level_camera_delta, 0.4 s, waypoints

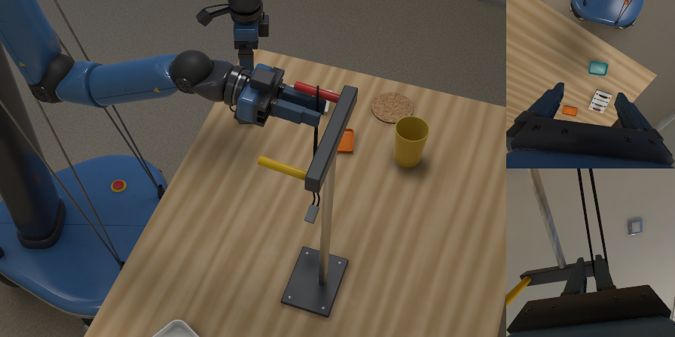R 72 962 895, 93 10 -36, 36 0 93, 20. L -49 1180 1257, 0 100 0, 4 0 100, 94. Base. Camera 1382, -3 78 63, 100 3 0

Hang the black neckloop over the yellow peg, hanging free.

R500500500500500501480 L500500500 B500500500
